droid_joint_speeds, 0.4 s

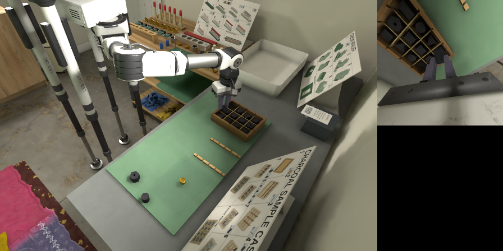R joints 38 106 -97 104 -76 80 98, 724 119 906, 0 0 -100, -57 -82 0, 20. Torso joints 611. Base. Camera 995 -563 1526, -38 58 -72, 82 56 2

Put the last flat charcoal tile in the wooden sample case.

[-0.38, -0.09, -0.03, -0.20, -0.06, 0.03, -0.48, 0.84, 0.000, 0.000, 0.000, 0.000]
